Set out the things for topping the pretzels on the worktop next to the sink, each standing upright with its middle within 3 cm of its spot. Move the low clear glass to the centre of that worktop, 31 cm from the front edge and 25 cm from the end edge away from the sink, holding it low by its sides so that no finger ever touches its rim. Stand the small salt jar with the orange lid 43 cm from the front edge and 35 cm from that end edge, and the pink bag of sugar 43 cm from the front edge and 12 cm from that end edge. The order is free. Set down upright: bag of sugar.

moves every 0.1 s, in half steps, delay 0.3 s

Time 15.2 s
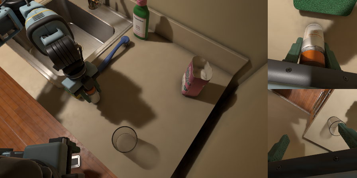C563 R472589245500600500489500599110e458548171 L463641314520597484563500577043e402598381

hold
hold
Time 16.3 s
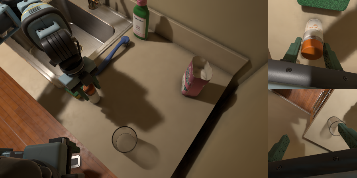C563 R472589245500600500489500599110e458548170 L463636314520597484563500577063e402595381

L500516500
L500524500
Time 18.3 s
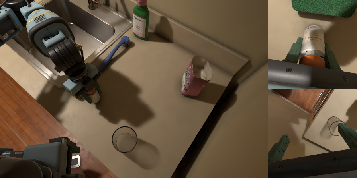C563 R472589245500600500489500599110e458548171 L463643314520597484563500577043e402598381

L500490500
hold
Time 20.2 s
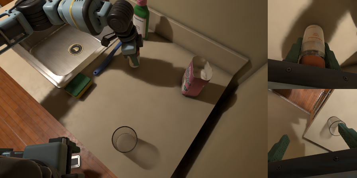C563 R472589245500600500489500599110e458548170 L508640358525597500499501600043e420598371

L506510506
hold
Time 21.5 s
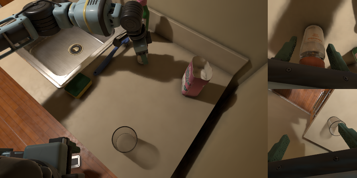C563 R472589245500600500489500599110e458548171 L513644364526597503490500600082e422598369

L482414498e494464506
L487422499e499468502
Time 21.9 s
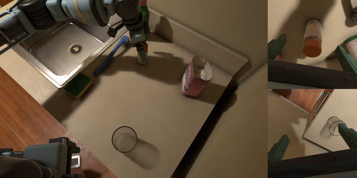C563 R472589245500600500489500599110e458548171 L510627363526597503490500600110e420590371

hold
L500498500
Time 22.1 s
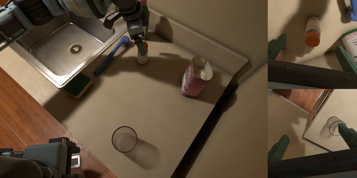C563 R472589245500600500489500599110e458547171 L508619363526597503490500600110e421588371

hold
hold
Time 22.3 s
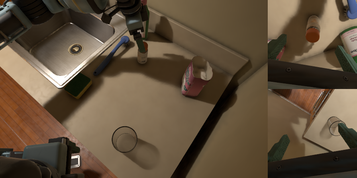C563 R472589245500600500489500599110e458548171 L508617363526597503490500600110e421588371

L499492494500504496500
L498482487501512491500
L495476474500520486500
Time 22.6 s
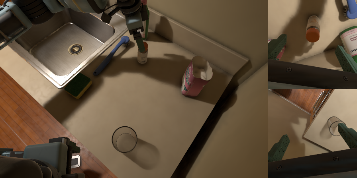C563 R472589245500600500489500599110e458548171 L508617363526597503490500600110e421587371

L492474460499526483500
L487482449498530480500
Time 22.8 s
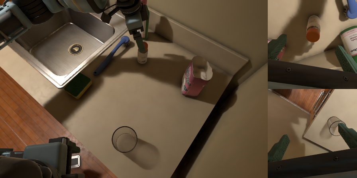C563 R472589245500600500489500599110e458548171 L508616362528596502493500600110e419587372

L484492438497532479500
L481502432495532481500
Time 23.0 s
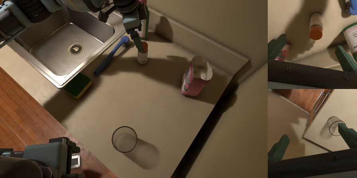C563 R472589245500600500489500599110e458548170 L507613359534594500501500600110e417588374

L480510426495532481500
L478520418494532480500e466514517
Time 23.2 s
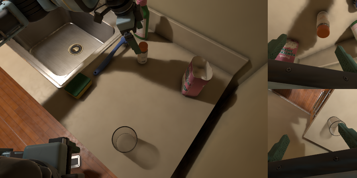C563 R472589245500600500489500599110e458548170 L505611353541591495513500599110e413589376

L474526413491532480500
L470532411490530482500
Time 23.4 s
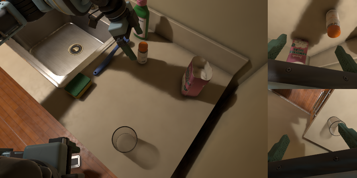C563 R472589245500600500489500599110e458548170 L503611345546588488525500597110e410591378

L471536409490530482500
L472536405488532481500
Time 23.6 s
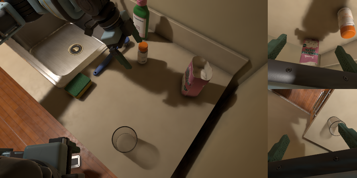C563 R472589245500600500489500599110e458548171 L500614335551584480537500593110e406593380

L469536406487532483500
L469538406487532483500
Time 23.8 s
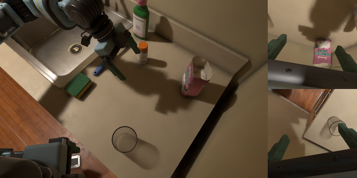C563 R472589245500600500489500599110e458548170 L497618326554579471547500588110e404596381

L468536407486532484500e496520500
L467532409485530486500
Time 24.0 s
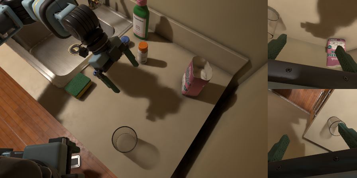C563 R472589245500600500489500599110e458548170 L494622315555574461557500582110e402598381

L471524418485528486500
L478518437487524490500
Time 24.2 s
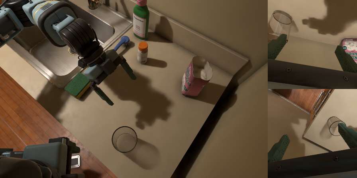C563 R472589245500600500489500599110e458548171 L490626305554568451567500574110e402601381

L486510458492516495500
L492504479497508498500
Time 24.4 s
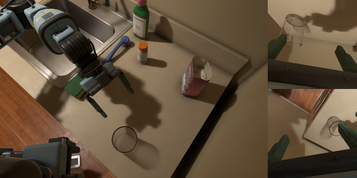C563 R472589245500600500489500599110e458548171 L486629295552563442575500566110e402604380

hold
hold
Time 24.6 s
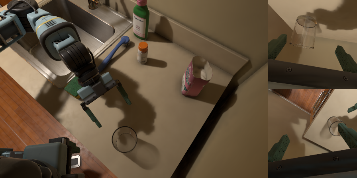C563 R472589245500600500489500599110e458548171 L485630290550559436579500561110e403605379

hold
hold
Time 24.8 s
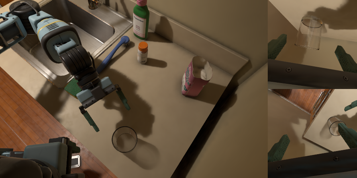C563 R472589245500600500489500599110e458548171 L484631287548558434581500558110e404606379

hold
L508508486
L517518468
L530536448
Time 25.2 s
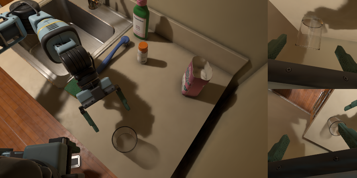C563 R472589245500600500489500599110e458548170 L484631287548558434581500558110e404606379

L540546435
L539546442
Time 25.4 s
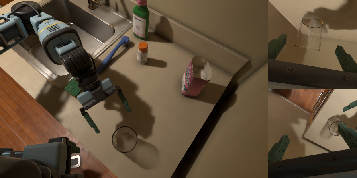C563 R472589245500600500489500599110e458548170 L485632285548558434581500558110e405606378

L530536455
L521526470
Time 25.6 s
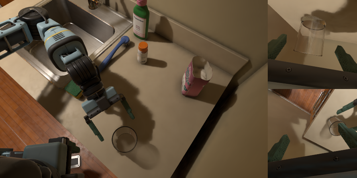C563 R472589245500600500489500599110e458548171 L490637277548558434581500558110e413612372

L513516480
L506508490
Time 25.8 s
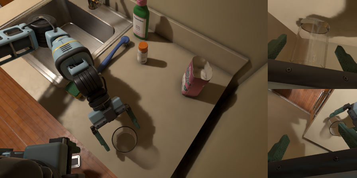C563 R472589245500600500489500599110e458548171 L493642272548558434581500558110e418615368

hold
hold
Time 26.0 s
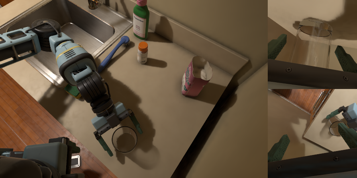C563 R472589245500600500489500599110e458548171 L495644270548557433581500558110e420617366

L499500502500500500460
hold
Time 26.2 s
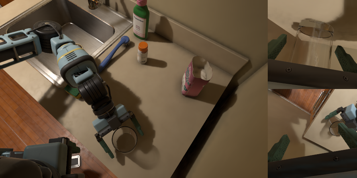C563 R472589245500600500489500599110e458548170 L495644269548557434581500558110e420617366

hold
hold
hold
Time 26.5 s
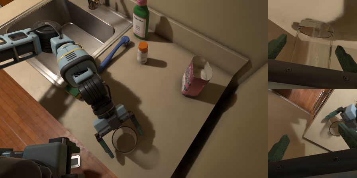C563 R472589245500600500489500599110e458548170 L495644269548557434581500558102e420617366

hold
L500498500
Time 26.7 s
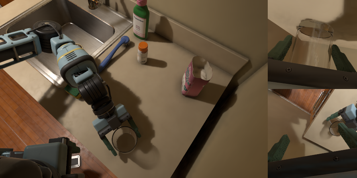C563 R472589245500600500489500599110e458548170 L495644269548557434581500558080e420617366

L500492500500500500495e503490502
L500482500
L502472501
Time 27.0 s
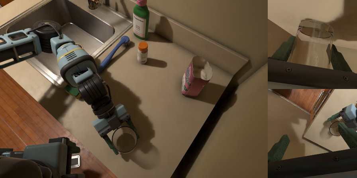C563 R472589245500600500489500599110e458548170 L495644269548557434581500558075e420617366

L500468500
L500476500
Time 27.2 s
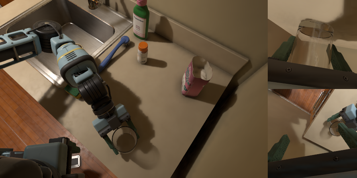C563 R472589245500600500489500599110e458548171 L495644269548558434581500558075e420617366

hold
hold
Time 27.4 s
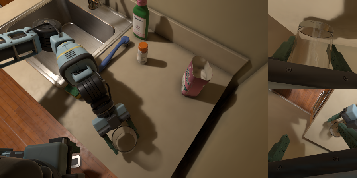C563 R472589245500600500489500599110e458548171 L495640269548558434581500558075e421614366

hold
L504500509500494500500
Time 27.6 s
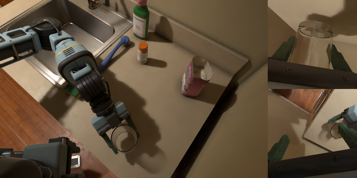C563 R472589245500600500489500599110e458548171 L495638269548558434581500558075e421614366

L509500524500488500500
L516500546498480499500
